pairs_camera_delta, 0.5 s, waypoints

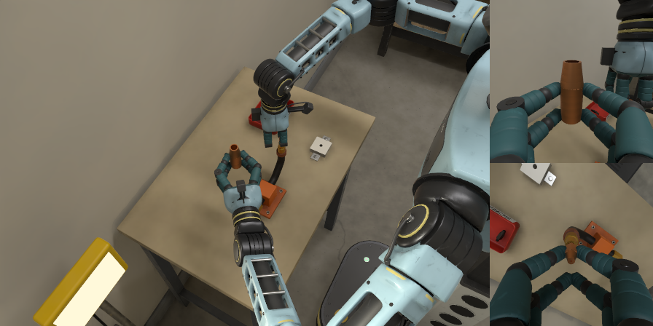R 75 -61 1125, 6 53 84, 8 84 -54, 6, tips 18 -11 130, 19 11 130, -19 5 128, -19 -5 128. L -21 -4 1022, -16 -83 54, 98 -17 4, 19, tips 18 18 130, 19 -17 130, -19 -17 130, -19 18 130. Base. Camera 1904, -6 -54 -84

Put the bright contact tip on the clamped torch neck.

R: position x=+2 y=-8 z=+6 rotation rx=+1.8 ry=+16.4 rz=+25.8 grip=-6 thumb thumb_x=+0 thumb_y=+20 thumb_z=-10 index index_x=+1 index_y=-30 index_z=-18 middle middle_x=+0 middle_y=-23 middle_z=-15 ring ring_x=+0 ring_y=+23 ring_z=-15 | L: position x=+0 y=+0 z=+0 rotation rx=+0.0 ry=-0.1 rz=+0.1 grip=-15 thumb thumb_x=+0 thumb_y=-25 thumb_z=-12 index index_x=-1 index_y=+40 index_z=-28 middle middle_x=+0 middle_y=+41 middle_z=-29 ring ring_x=-1 ring_y=-40 ring_z=-27 | base forward=+0 left=+0 turn_left=+0.0
